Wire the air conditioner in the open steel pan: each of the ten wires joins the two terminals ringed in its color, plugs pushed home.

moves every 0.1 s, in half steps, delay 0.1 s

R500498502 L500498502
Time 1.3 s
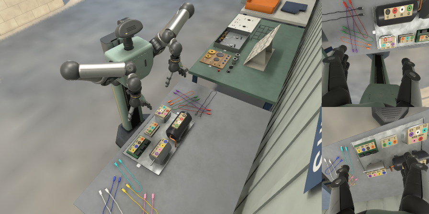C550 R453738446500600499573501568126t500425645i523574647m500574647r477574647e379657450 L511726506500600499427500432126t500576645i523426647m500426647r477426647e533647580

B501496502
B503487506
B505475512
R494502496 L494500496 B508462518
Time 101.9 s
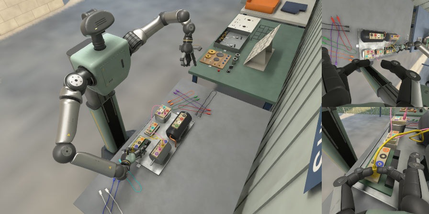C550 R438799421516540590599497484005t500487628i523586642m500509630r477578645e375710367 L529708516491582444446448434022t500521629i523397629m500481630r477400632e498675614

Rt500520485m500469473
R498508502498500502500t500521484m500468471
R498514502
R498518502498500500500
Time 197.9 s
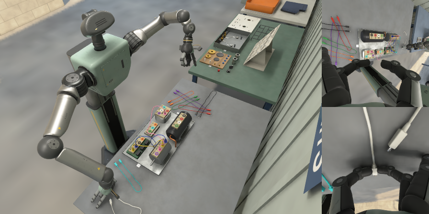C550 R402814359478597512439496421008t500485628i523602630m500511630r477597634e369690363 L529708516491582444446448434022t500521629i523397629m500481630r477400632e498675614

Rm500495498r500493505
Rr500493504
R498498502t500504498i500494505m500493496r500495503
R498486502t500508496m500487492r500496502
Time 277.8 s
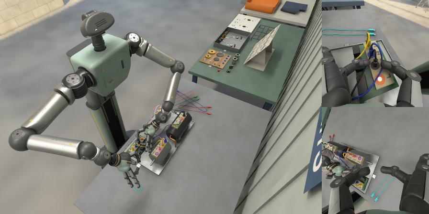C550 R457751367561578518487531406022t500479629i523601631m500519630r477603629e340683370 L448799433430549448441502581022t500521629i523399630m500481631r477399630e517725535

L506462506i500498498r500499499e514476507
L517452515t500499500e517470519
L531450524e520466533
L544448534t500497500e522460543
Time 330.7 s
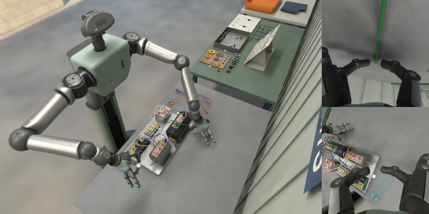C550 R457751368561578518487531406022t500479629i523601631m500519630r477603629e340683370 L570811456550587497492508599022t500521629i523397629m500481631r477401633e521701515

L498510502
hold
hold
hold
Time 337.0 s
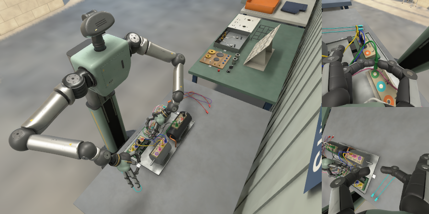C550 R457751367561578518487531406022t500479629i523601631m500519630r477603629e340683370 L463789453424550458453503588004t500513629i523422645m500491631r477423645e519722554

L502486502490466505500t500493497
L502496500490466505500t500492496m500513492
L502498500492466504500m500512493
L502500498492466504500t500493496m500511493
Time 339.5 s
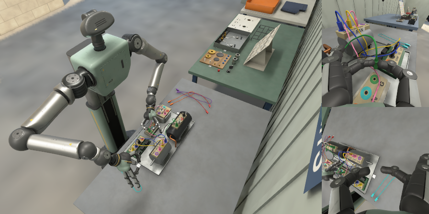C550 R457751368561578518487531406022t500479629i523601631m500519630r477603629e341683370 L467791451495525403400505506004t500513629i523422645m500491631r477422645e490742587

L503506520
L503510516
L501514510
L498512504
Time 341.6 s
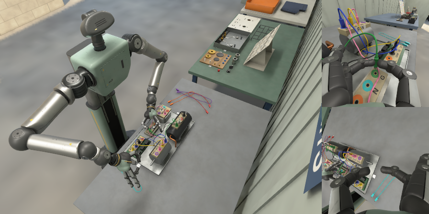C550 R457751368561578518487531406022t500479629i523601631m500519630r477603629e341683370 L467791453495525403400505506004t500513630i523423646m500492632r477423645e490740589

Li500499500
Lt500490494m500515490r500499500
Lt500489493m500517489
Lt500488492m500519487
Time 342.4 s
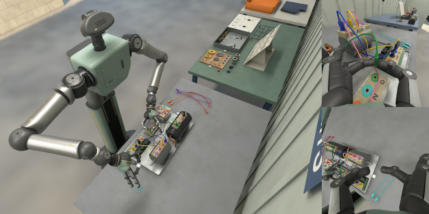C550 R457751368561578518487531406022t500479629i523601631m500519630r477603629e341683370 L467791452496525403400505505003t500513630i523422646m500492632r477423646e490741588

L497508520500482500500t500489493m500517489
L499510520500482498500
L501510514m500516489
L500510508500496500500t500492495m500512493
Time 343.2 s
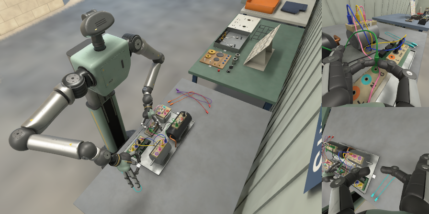C550 R457751368561578518487531406022t500479629i523601631m500519630r477603629e341683370 L468794456509525404400504492004t500513630i523422646m500492632r477423645e484744590

L498500504
L500502504
L500506506
L500506504i500498499r500498499
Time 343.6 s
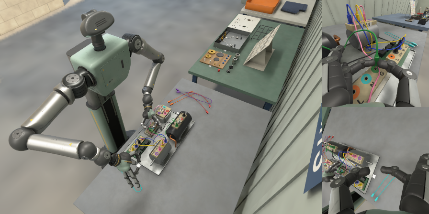C550 R457751368561578518487531406022t500479629i523601631m500519630r477603629e341683370 L468794456509525404400504492004t500513630i523422645m500492632r477422645e484744590

L498504502
L498504500
L500506502
L500504506
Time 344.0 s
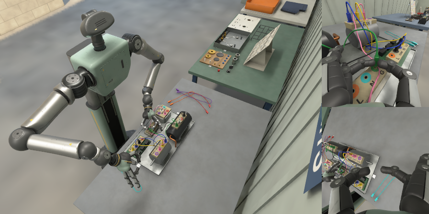C550 R457751368561578518487531406022t500479629i523601631m500519630r477603629e341683370 L468796456509525403400504492004t500513630i523420644m500492632r477421644e483744590

L498504508
L498504508t500494496i500501500m500509495
L498504508t500494497i500501501m500508496r500501500
Lr500499500
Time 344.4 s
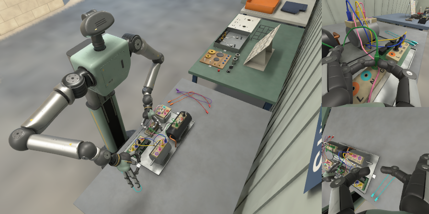C550 R457751368561578518487531406022t500479629i523601631m500519630r477603629e341683370 L468796457509525403400504492004t500513630i523421644m500492632r477421644e483744590

L500504506m500508495r500499500
Lt500493496m500510494r500499500
Lt500493495i500501500m500511493r500501500
Lt500492495m500512493
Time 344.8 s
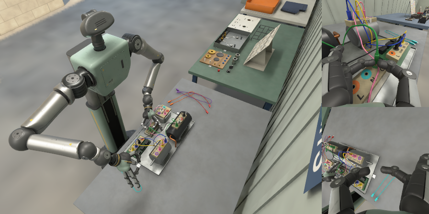C550 R457751368561578518487531406022t500479629i523601631m500519630r477603629e341683370 L468797457509525404400505492003t500513630i523422645m500492632r477423645e483744591

Li500501500m500513492r500501500
Lt500490494m500514491
Lt500489493i500499500m500517489r500499500
Lt500484489m500523482r500498499
L498500504t500484488m500524481
Lt500489491i500494497m500517487r500493497
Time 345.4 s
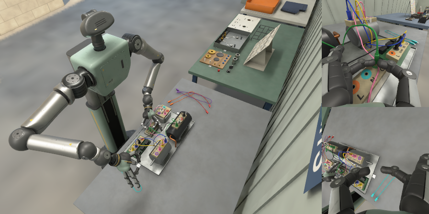C550 R457751368561578518487531406022t500479629i523601631m500519630r477603629e341683370 L468797457509525404400505492003t500513631i523421645m500492632r477422645e483744591

Lt500500496i500486492m500501495r500486492
Lt500507499i500481488m500489499r500481489
Lt500509500i500482487m500486501r500483488
L500498502t500508500m500486503r500484487
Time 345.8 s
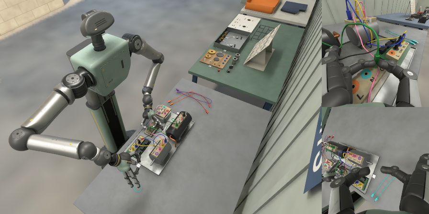C550 R457751368561578518487531406022t500479629i523601631m500519630r477603629e341683370 L467797457509525404400505492010t500516629i523406636m500489629r477406637e483744591

L500498502t500504499m500494501r500489490
Lt500501499r500490490
Lr500491491
Lr500497497
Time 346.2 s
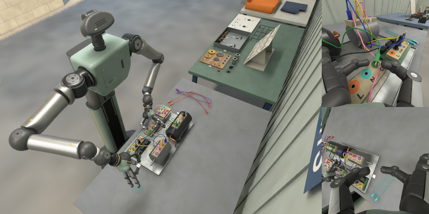C550 R457751368561578518487531406022t500479629i523601631m500519630r477603629e341683370 L467797457509525404400505492024t500521629i523398629m500480631r477396628e483744591

L500498500502500500500r500502502
L500494496514500501500r500505505
L502490492530500502500e527488490
L501492490538500504500e533490482
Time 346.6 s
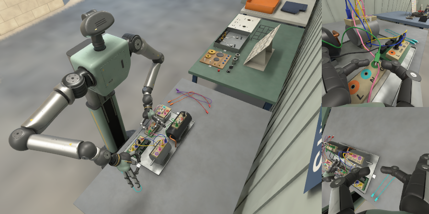C550 R457751368561578518487531406022t500479629i523601631m500519630r477603629e341683370 L467797457509529405400504492024t500522629i523398629m500480631r477395627e484744591

L499496490536500502500e529496476
L500498494522500501500e517498483
hold
L498498504502502500500
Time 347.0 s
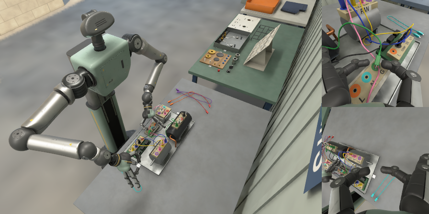C550 R457751367561578518487531406022t500479629i523601631m500519630r477603629e341682370 L468796455508551415400504493024t500522629i523398629m500480631r477397629e489742587

hold
L500500502500500500500
R500498506500502500500 L500496502t500499500m500501500
R503502526504506504500 L504474506494504500500t500498499i500501501m500504498r500501501
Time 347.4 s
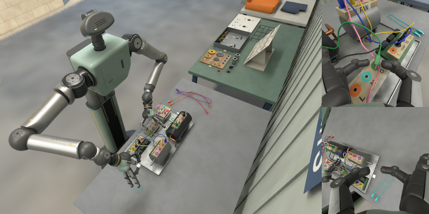C550 R457751368561578517487531406022t500479629i523601631m500519630r477603629e340683370 L468796455508552415400504493024t500522629i523398629m500480631r477397629e489742587

R505506552507512510500 L509448510490508499500t500499500i500499500m500501500r500501500
R508510578511518515500 L513420513484514497500t500498499i500501501m500504498r500501501
R509512594517524521500 L517400517480518495500t500500501i500500499m500499501r500499499
R510512598520530527500 L519394519480522495500r500499499
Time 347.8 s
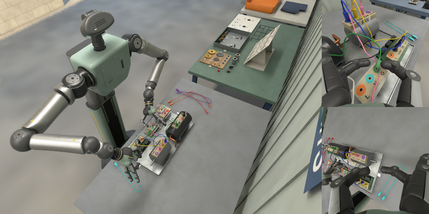C550 R458753380556581516474536410022t500479629i523601631m500519630r477603629e346683367 L470783457502544410400506501020t500520628i523399630m500483629r477398630e495732593

R509514596520532529500 L519398517482524495500i500498498
R509514594522534529500e587504477 L521414521486520493500i500498498r500499499
R507512592524536531500e595502481 L525434525490516493500r500498498
R507512590524538533500e601504484 L536458534496512494500
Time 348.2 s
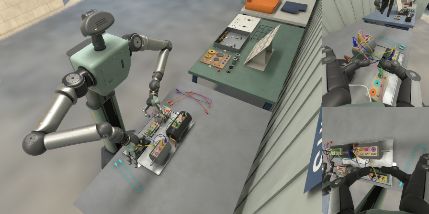C550 R460756397544588517449540423022t500479629i523601631m500519630r477603629e358685364 L473765460491535407402511514022t500520629i523401633m500481631r477400632e500720599

R507514592524540533500e606504490 L547474547500510494500i500497498r500496496
R507512592526540535500 L566482564506508494500r500495495
R507510592526540535500 L581482578512504495500i500496496r500495496
R507514594526542535500 L589484585516498497500i500497497
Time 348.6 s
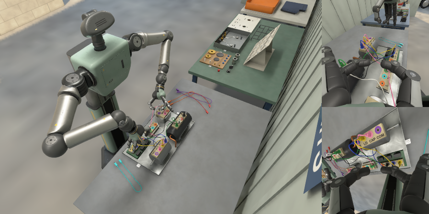C550 R461759419525594524418534453022t500479629i523601631m500519630r477603629e385686362 L485757472485537408404515522022t500521629i523400632m500481631r477400632e500698610

R507518592526542535500 L589484587516494501500r500497497
R507530590526540535500 L591482589514488505500r500500499
R507544586526540535500 L593482589512482507500
R504560574524538531500 L589484587510478507500
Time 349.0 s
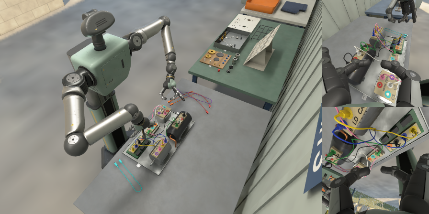C550 R463765439510593536402516486022t500479629i523601631m500519630r477603629e402693367 L505754492490547412402511517022t500521629i523398629m500481631r477398629e493676618

R503572560522534527500 L585484583508476508500r500499500e461444520
R500576540517526521500 L574486572506478506500r500501501
R499574526513522517500e509546516 L563486558502480504500r500500501
R501562516509514512500 L547490545502484504500
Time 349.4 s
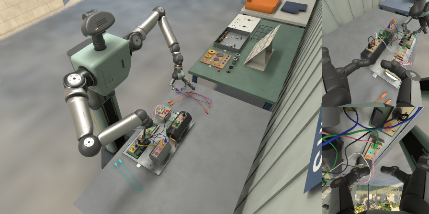C550 R464778450502588547400498508022t500479629i523601631m500519630r477603629e406703370 L522751507500551414400505503022t500521629i523398629m500481631r477397628e486667621

R499548510506508506500 L536492536502486502500
R498522506 L517494519
R496508502500502500500
hold
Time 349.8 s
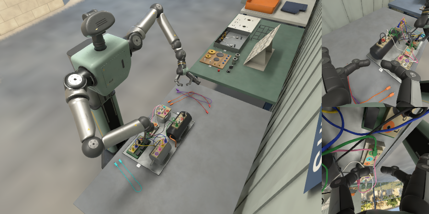C550 R464789453501586551402492515022t500479629i523601631m500519630r477603629e407709372 L530750516508552415400504493022t500521629i523398629m500481631r477397629e483663622

hold
hold
hold
R496498496 L496498496
hold
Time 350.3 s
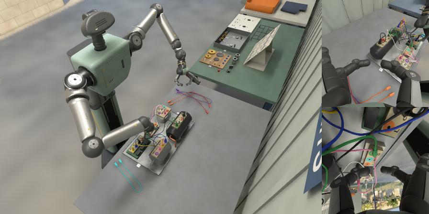C550 R464789453501586550402492516022t500479629i523601631m500519630r477603629e407709372 L530750515508552415400504493022t500521629i523398629m500481631r477397629e483664622

L496498496
R498498498
hold
hold
R494510500496508500500
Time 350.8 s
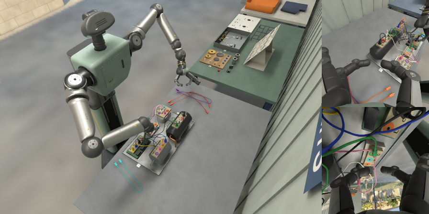C550 R464789452501586550402492516022t500479629i523601631m500519630r477603629e407709372 L530750515507552415400504493022t500521629i523398629m500481631r477397629e483664622

R492520500494514500500
R490528501492516500500 L496498500
R492530500494514498500
R494530500496510498500
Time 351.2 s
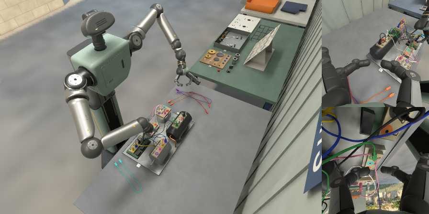C550 R463793452504588547403492524022t500479629i523601631m500519630r477603629e405711372 L530750515508552415400504493022t500521629i523398629m500481631r477397629e483664622

R496524500498504500500
R498514500
hold
hold
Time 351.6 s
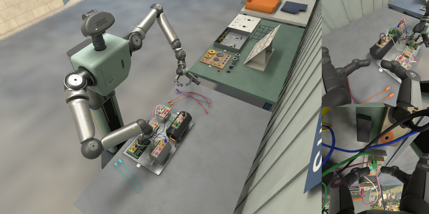C550 R463798452507589545404493528022t500479629i523601631m500519630r477603629e404714373 L530750515508552415400504493022t500521629i523398629m500481631r477397629e483664622

hold
R496506498502504500500
R496514498504510500500
R496518498
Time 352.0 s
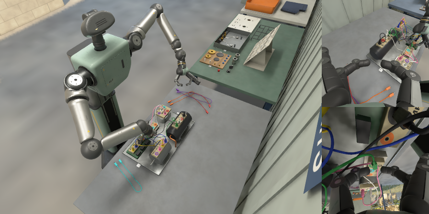C550 R462800452508588546405492531022t500479629i523601631m500519630r477603629e403715373 L530750515508552415400504493022t500521629i523398629m500481631r477397629e483664622

R498514500
R498508500
hold
hold
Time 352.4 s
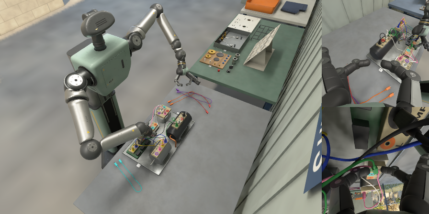C550 R462802452509588546406492532022t500480629i523601631m500519630r477603629e402716374 L530750515508552415400504493022t500521629i523398629m500481631r477397629e483664622

Rt500502500i500502498m500498500
Rt500505500m500495500
hold
Rt500504500i500502498m500495500
Rt500503500m500495500
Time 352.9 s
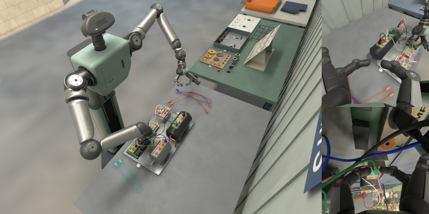C550 R462802452509588546406493532014t500483629i523601631m500515631r477603629e402716374 L530750515508552415400504493022t500521629i523398629m500481631r477397629e483664622

Rt500503500m500495500
Rt500504500m500495500
Rt500501499i500502498m500498499r500499501
Rt500503498i500499500m500494497r500498502
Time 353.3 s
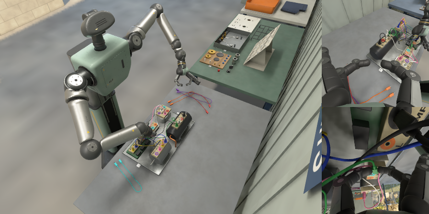C550 R462802452509588546406493532009t500485630i523600631m500511631r477603629e402716374 L530750515508552415400504493022t500521629i523398629m500481631r477397629e483664622

Rt500504497i500496503m500493496r500495504
Ri500495504r500494505
Ri500497503m500494497r500494505
Ri500499501r500494505
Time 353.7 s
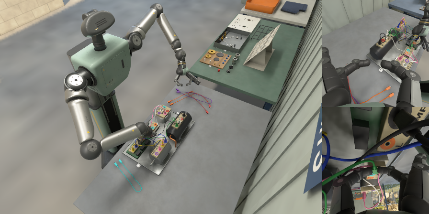C550 R462802452509588546406492532008t500486629i523593637m500511631r477598633e402716374 L530750515508552415400504493022t500521629i523398629m500481631r477397629e483664622

Ri500499500r500493505
Rr500493504
R498496500t500504498m500492496r500493504
R498478500t500508495i500497502m500486491r500494503
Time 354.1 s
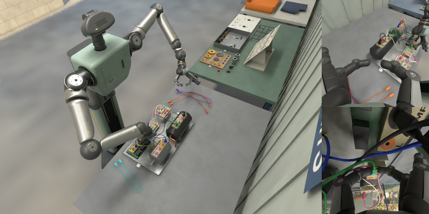C550 R462802452509588546406492532008t500486629i523591638m500511631r477591638e402716374 L530750515508552415400504493022t500521629i523398629m500481631r477397629e483664622

R498460500502502500500t500513492i500494504m500479486r500496503
R496450500508510502500i500493504m500479486r500496503
R498450500514518503500t500513492r500495503
R498454498523532509500i500496502r500494503
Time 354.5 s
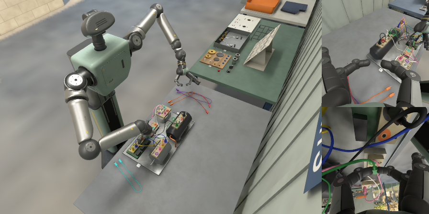C550 R462793453510587549407490537007t500486629i523585642m500510630r477585642e399713371 L530750515507552415400504493022t500521629i523398629m500481631r477397629e483664622

R498462498531544514500i500495502
R498466498535550518500i500495502r500496502e441500489
R498468500535550520500
R500468500533548522500
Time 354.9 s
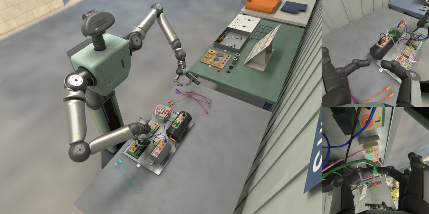C550 R463786453518578560423473558006t500486629i523580644m500510630r477580644e389713369 L530750515507552415400504493022t500521629i523398629m500481631r477397629e483664622

R498468500533546524500i500498501
R498468500533546524500
R498468500532548526500
R498466500532548528500
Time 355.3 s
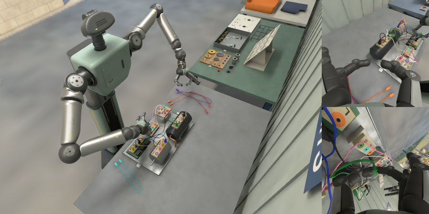C550 R463779453529566569453447570006t500486629i523578645m500510630r477578645e378714368 L530750515508552415400504493022t500521629i523398629m500481631r477397629e483664622

R498466498530548528500
R500466500528546530500
R500464502530546532500
R502464504530544530500
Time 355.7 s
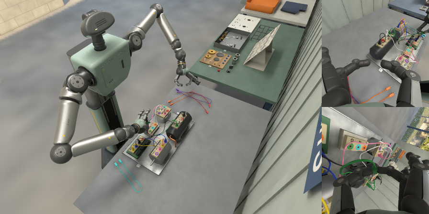C550 R464771453542558570498424564006t500486629i523578645m500510630r477578645e368713369 L530750515508552415400504493022t500521629i523398629m500481631r477397629e483664622

R502464506532544532500
R507470510534542532500e488496501
R511476515538540532500
R513492515538538532500
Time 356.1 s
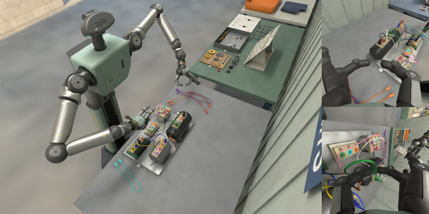C550 R465764455551553568536415539006t500486629i523578645m500510630r477578645e364713369 L530750515508552415400504493022t500521629i523398629m500481631r477397629e483664622

R511506517538538532500
R507516514538538532500
R505520510538540532500
R502522504536540532500
